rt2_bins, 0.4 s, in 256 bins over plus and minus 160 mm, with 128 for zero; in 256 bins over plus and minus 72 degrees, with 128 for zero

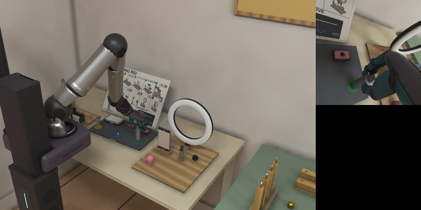R 480 -85 838, 2 1 -100, 82 -57 1, 16, tips 12 28 124, 24 58 125, 6 61 125, -10 42 56, -22 42 51. Base. Camera -679 -1016 1781, 72 50 -47, 58 -81 2

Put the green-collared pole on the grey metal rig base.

0 128 127 127 128 128 43 250 128 128 128 128 128 128 128 128 128 128 128 128 128 128 128 128 128 128
